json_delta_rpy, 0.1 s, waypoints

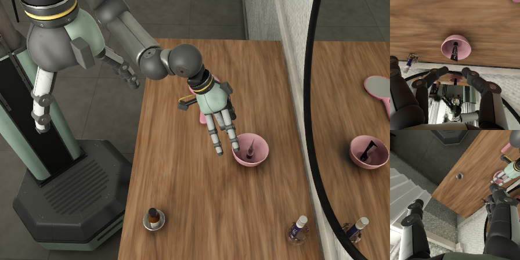R 559 26 1252, 0 0 -100, 0 100 0, 126, tips 0 -75 145, 23 74 147, 0 74 147, -23 74 147. L 590 365 916, 42 31 -85, -65 76 -4, 26, tips 0 23 145, 23 -102 129, 0 -21 146, -23 -103 129. Camera 925 -91 1639, -43 41 -81, 69 73 0

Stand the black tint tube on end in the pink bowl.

{"done": true}
